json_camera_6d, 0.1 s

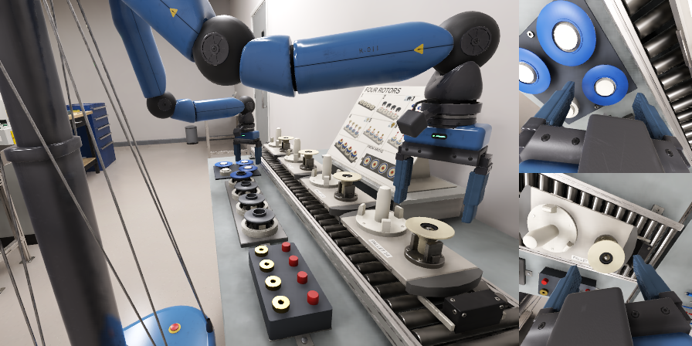R 268 46 426, 3 95 31, 67 21 -71, 84. L -49 -56 1163, 3 95 31, 84 15 -52, 94. Base. Camera 322, -3 -95 -31
{"right": {"position": [0.268, 0.046, 0.426], "rotation": [0.745, -0.232, 0.625, 0.666, 0.215, -0.714], "gripper": 0.084}, "left": {"position": [-0.049, -0.056, 1.163], "rotation": [0.544, -0.276, 0.792, 0.838, 0.148, -0.524], "gripper": 0.094}, "base": [0.000, 0.000, 0.000]}

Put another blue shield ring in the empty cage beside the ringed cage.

{"right": {"position": [0.268, 0.046, 0.426], "rotation": [0.745, -0.232, 0.625, 0.666, 0.215, -0.714], "gripper": 0.084}, "left": {"position": [-0.049, -0.054, 1.164], "rotation": [0.544, -0.277, 0.792, 0.838, 0.148, -0.525], "gripper": 0.094}, "base": [0.000, 0.000, 0.000]}
